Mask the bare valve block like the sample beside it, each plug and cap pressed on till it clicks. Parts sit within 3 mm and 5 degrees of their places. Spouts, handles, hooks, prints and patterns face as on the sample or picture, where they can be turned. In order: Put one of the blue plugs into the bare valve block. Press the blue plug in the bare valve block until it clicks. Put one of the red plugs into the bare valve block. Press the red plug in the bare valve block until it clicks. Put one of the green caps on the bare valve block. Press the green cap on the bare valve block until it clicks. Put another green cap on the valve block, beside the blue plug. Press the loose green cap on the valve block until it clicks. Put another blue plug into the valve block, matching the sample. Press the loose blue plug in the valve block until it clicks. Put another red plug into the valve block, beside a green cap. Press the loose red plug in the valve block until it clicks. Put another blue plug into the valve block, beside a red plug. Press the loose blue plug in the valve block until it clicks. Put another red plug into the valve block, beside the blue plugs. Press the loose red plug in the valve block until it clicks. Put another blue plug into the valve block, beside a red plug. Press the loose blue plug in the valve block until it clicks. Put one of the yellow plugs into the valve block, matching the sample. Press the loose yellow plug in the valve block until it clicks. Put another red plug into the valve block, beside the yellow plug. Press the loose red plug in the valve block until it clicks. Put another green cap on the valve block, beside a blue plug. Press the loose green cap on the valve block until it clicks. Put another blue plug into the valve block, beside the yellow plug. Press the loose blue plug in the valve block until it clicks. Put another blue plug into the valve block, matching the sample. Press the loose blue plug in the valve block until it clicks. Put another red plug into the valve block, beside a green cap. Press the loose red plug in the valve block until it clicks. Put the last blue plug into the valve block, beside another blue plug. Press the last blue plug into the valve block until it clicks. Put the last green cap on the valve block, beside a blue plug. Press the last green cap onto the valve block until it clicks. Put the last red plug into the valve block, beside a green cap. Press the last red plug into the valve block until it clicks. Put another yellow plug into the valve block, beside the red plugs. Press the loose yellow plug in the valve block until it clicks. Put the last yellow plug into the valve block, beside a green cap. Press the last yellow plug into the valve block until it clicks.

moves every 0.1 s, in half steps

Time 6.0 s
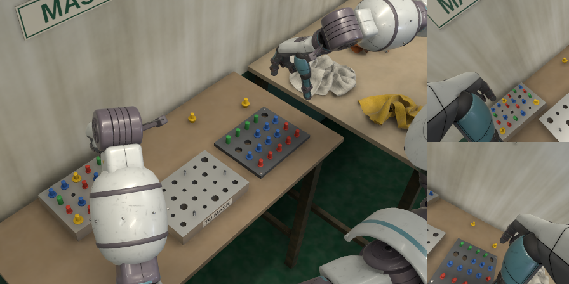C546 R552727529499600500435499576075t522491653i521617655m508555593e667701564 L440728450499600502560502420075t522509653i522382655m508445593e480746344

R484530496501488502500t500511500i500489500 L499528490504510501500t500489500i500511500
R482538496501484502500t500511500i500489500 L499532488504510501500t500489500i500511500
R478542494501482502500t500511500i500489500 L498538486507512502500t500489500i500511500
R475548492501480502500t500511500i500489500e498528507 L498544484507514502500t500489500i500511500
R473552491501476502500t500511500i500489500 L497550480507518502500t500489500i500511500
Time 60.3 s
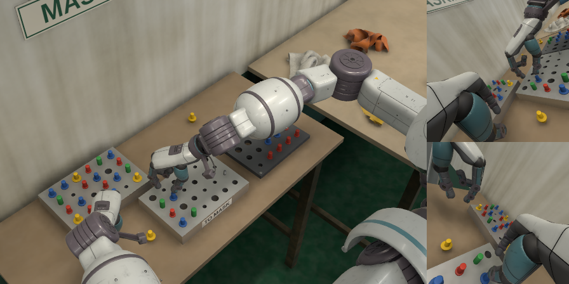C546 R466778475486599503403486518013t522534654i523580655m508554593e594728537 L438770437496597524514524404010t521464653i523420655m509446593e503718305

R507496504
R523486515
R547482531
R574488547499500498500e563492552
R591498556e583494563
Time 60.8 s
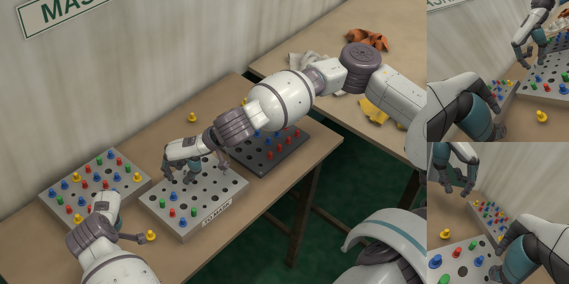C546 R478775482487599503403486518011t522536653i523580655m508554593e602727544 L438770437497597524514524404010t521464653i523420655m509446593e503718305

R596500559499500496500e589494561
R596502557e589498555
R596500557498500494500e595500553
R598502557e598498549
R596502559e601496544
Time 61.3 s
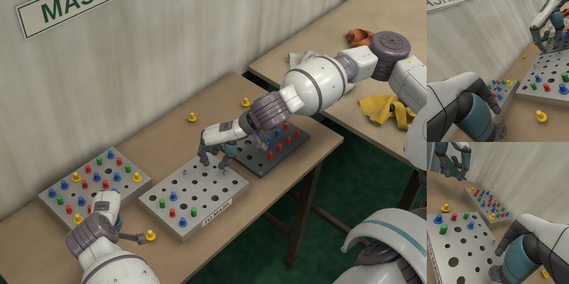C546 R502776497488599502402488518011t522536653i523580655m508554593e626727558 L438770437497597524514524404010t521464653i523420655m509446593e503718305

R596498559499500496500e603494539
R596502557498500494500e602502535
R596500557e607500530
R596502557499500496500e610502525
R594504558499500496500e613498520
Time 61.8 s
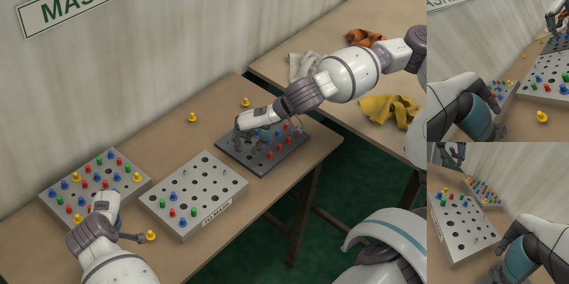C546 R527776512490600502402490518011t521536653i523580655m508554593e654726567 L438770437497597524514524404010t521464653i523420655m509446593e503718305

R593516556498500494500
R581526549
R564544539499500496500
R542556526
R520556511e523524500
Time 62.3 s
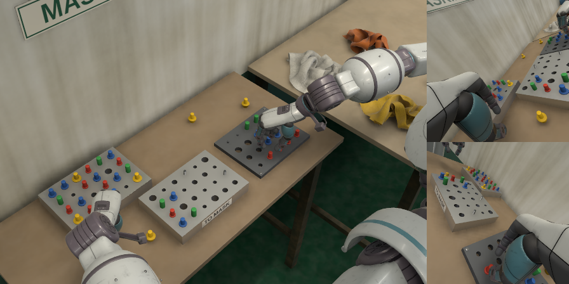C546 R544785522492600501402492518011t521536653i523580655m508554593e676732569 L438770437496597524514524404010t521464653i523420655m509446593e503718305

R505550503
R500536500
R500524500
R500510500
hold
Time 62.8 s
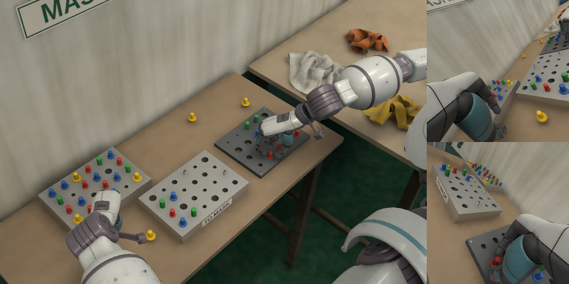C546 R544792522493600501402493518011t521536653i523580655m508554593e677736569 L438770437497597524514524404010t521464653i523420655m509446593e503718305

hold
Rt500502500i500497500
Rt500505500i501494500
Rt500505500
Rt500505500i501494500
Rt500505500i501494500
Rt499505500i500494500
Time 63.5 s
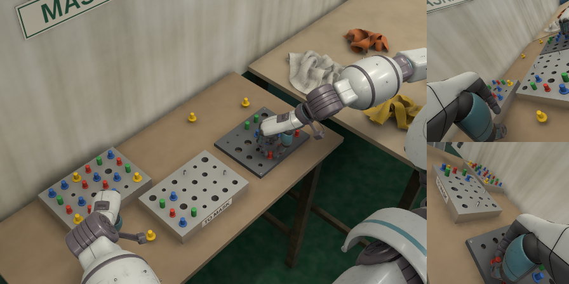C546 R544792522493600501402493518002t522542653i524573655m508554593e677736569 L438770437497597524514524404010t521464653i523420655m509446593e503718305

Rt500501499i500498499
Rt500504498i500495498m500500499
Rt501505498i501495498m500499496
hold
Rm500500496
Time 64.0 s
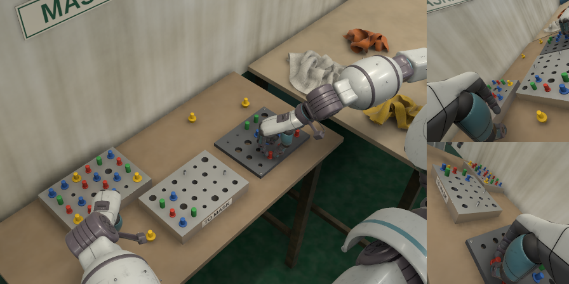C546 R544792522493600501402493518000t522542653i524571655m508554590e677736569 L438770437497597524514524404010t521464653i523420655m509446593e503718305

R500496500m500500496
R500490500m500500496
R500480500
R500472500m500501497
R500462500
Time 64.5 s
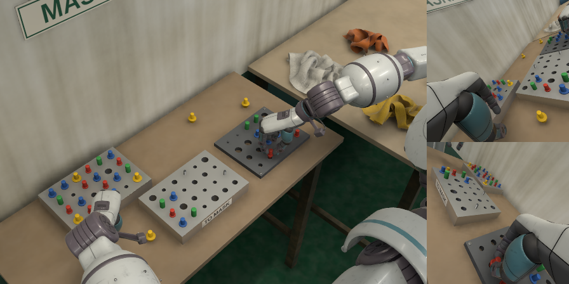C546 R544789522493600501402493518000t522542653i524571655m509554585e677734569 L438770437497597524514524404010t521464653i523420655m509446593e503718305

R498452499e496468499
R486442487e477460498
R472434472e460458498
R454446450e428464494
R439462433e407472492
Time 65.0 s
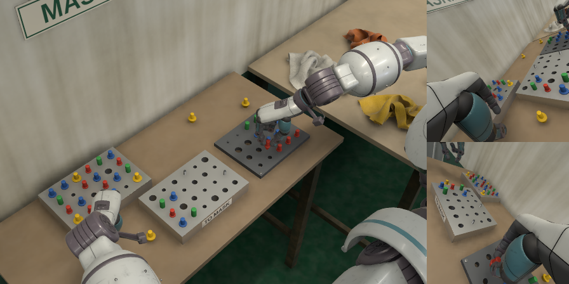C546 R539774517493600501402493518000t522542653i524571655m509555583e670725568 L438770437496597524514524404010t521464653i523420655m509446593e503718305

R430484423e393480487
R426494422
R428500422
R428500422e391494471
R428498424e396492467
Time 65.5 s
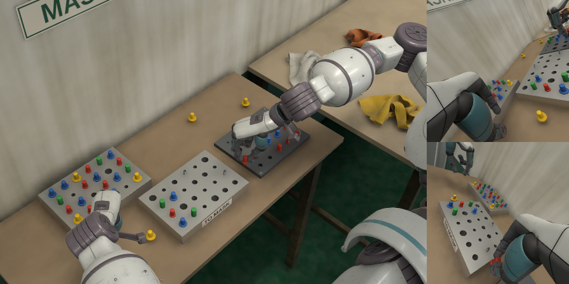C546 R520772497493600501402493518000t522542653i524571655m509555583e641722563 L438770437497597524514524404010t521464653i523420655m509446593e503718305

R428500424e397494461
R428500422e399492456
R428500422
R431502425
R438510430e417506452
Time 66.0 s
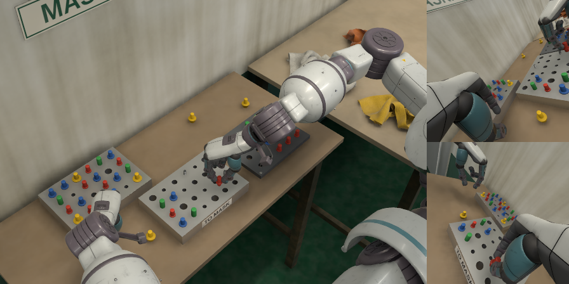C546 R502772477494600501402494518000t522542653i524571655m509555583e616721552 L438770437497597524514524404010t521464653i523420655m509446593e503718305

R450522443e433508458
R463532460e453514469
R480534480
R496530493
R502518501
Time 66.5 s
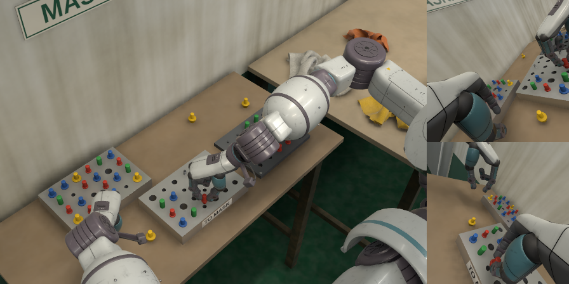C546 R494780468493600501402493518000t522542653i524571655m509555583e605724545 L438770437497597524514524404010t521464653i523420655m509446593e503718305

hold
hold
hold
R499506498
R498514499
